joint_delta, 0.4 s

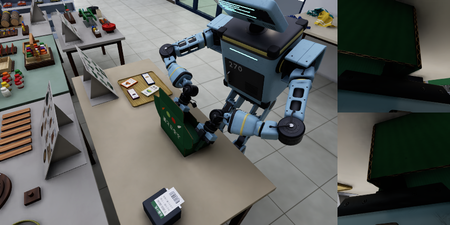R joints 93 34 -103 112 31 -80 99, 498 -147 35, 55 -10 -83, 15 99 -3, 13. L joints 86 31 -93 104 30 -69 77, 538 99 35, 57 -8 -82, 14 99 0, 9. Torso joints 446. Base. Camera 1051 528 888, -45 -58 -68, -79 62 -1

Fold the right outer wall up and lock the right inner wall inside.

R504464471468496461492497 L502500500499500502499491 T499 B500500500
